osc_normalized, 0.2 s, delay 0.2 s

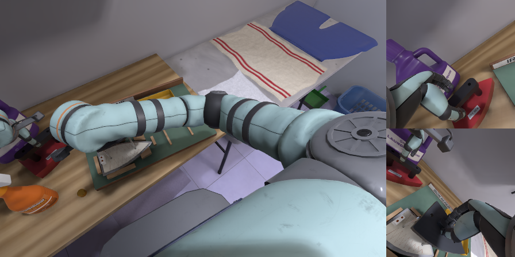R 417 28 173, 2 -11 -99, 100 -7 2, 8, tips 14 27 104, 18 47 105, 4 49 105. L 531 245 124, 0 -6 -100, -90 -44 2, 49, tips 12 -9 105, 18 -70 106, 3 -70 105. Base. Camera 88 -32 620, 43 -27 -86, -49 -87 3

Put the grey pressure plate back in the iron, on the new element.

[0.000, 0.004, 0.000, 0.000, 0.000, 0.000, 1.00, 0.000, 0.000, 0.000, 0.000, 0.000, 0.000, 0.000, 0.000, 0.000, 0.004, 0.002, 0.000, 0.007, -0.003, 0.005, -0.21, 0.000, 0.000, 0.000, 0.000, 0.000, 0.000, 0.000, 0.000, 0.000, 0.000, 0.000, 0.000]
